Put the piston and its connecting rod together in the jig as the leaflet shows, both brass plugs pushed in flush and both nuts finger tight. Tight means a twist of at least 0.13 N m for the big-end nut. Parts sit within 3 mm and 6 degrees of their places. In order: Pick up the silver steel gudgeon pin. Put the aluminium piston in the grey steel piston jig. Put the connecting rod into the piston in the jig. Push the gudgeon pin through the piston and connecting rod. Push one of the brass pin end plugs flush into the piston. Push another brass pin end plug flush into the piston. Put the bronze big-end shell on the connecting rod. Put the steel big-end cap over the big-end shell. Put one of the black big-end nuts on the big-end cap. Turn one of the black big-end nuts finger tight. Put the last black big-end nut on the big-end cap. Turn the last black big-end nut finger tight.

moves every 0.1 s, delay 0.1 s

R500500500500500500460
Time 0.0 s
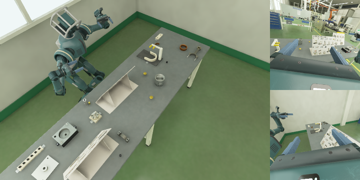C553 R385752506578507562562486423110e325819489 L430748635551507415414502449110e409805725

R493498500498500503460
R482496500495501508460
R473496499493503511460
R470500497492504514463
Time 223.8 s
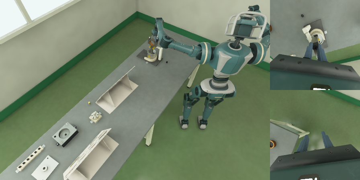C553 R782773670500593537600501497044e800746581 L552784614500600498406499466017e559727541

L500500500500491500500
L500500500500474500500
L500500500500457500500
L500500500500448500500e500500500
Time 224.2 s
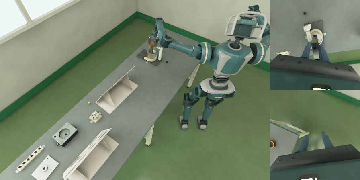C553 R782773670500593537600501497044e800746581 L552784614500600498418499443027e560726541

L500500500500446500500
L500501500500446500500
L500500500500446500500
L500499500500446500500
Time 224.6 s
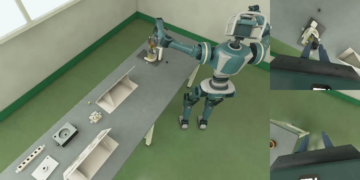C553 R782773670500593537600501497044e800746581 L552785614500600498482498402027e560725541

L500499500500446500500
L500500500500447500500
L500500500500447500500
L500500501500446500500e501497500
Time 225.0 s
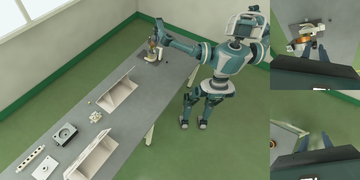C553 R782773670500593537600501497044e800746581 L552784614501600498565498424027e561722541

L500500500500446500500
L500501500500446500500
L500500500500446501500
L500500500500446500500
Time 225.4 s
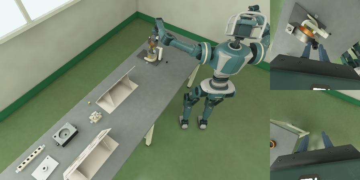C553 R782773670500593537600501497044e800746581 L552785614500600498600500492027e562720541

L500499500500446500500
L500500500500446500500
L500500500500446500500
L500500500500446500500
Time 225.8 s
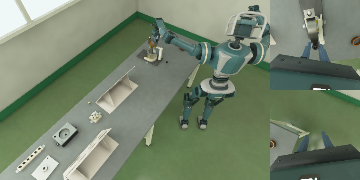C553 R782773670500593537600501497044e800746581 L553785614501600498576501565027e564715542

L500500500500446500500e505491503
L500500500500446500500
L500500500500446500500
L500499501500446500500
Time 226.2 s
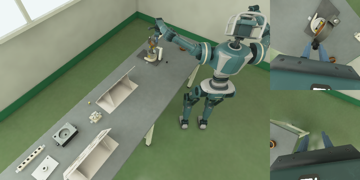C553 R782773670500593537600501497044e800746581 L552785614500600499516501599027e565712543

L500500501500446500500
L500500500500446500500
L500500500500450500485
L500500500500465500500
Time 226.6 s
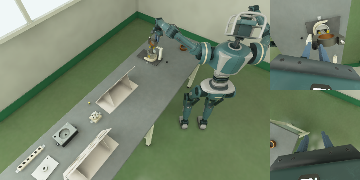C553 R782773670500593537600501497044e800746581 L553784614500600499435501576025e570705546

L500500500500483499500
L500500500500494499500
L500500500500502500500e497503499
L501500500500522500500
